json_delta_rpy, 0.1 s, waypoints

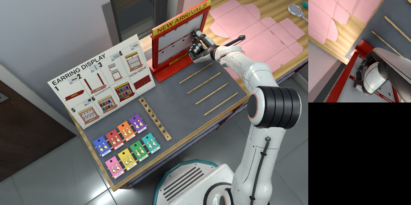R 753 -366 150, 100 0 -6, -6 -1 -100, 0, tips 26 49 154, 26 77 157, 9 64 89, -14 61 79, -31 59 72. Base. Camera 259 200 1096, 30 -20 -93, -56 -83 0

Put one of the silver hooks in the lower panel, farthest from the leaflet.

{"arm": {"position": {"x": 4.2, "y": -0.2, "z": 0.5}, "rotation": {"roll": 0.0, "pitch": 0.0, "yaw": 0.7}, "thumb": {"thumb_x": 2.3, "thumb_y": 20.5, "thumb_z": -9.9}, "index": {"index_x": 4.0, "index_y": -19.0, "index_z": -11.5}, "middle": {"middle_x": 0.0, "middle_y": -0.9, "middle_z": 0.7}, "ring": {"ring_x": -0.4, "ring_y": 0.1, "ring_z": -0.1}, "little": {"little_x": 0.6, "little_y": -0.1, "little_z": 0.1}}, "base": {"forward": 0.0, "left": 0.6, "turn_left": 0.0}}
